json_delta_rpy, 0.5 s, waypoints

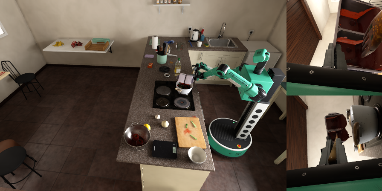R 665 -286 181, 52 85 10, 4 9 -99, 9. L 708 -8 262, 81 52 26, 8 34 -94, 3. Base. Camera 834 1632 1305, 21 -73 -65, -97 -25 -3

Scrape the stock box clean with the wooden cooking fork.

{"right": {"position": {"x": 2.5, "y": -7.4, "z": -6.5}, "rotation": {"roll": 2.3, "pitch": -0.5, "yaw": 0.0}, "grip": 0.00}, "left": {"position": {"x": -3.7, "y": -16.3, "z": -3.1}, "rotation": {"roll": 10.0, "pitch": -2.1, "yaw": -0.3}, "grip": 0.00}, "base": {"forward": -0.1, "left": 0.5, "turn_left": 0.0}}
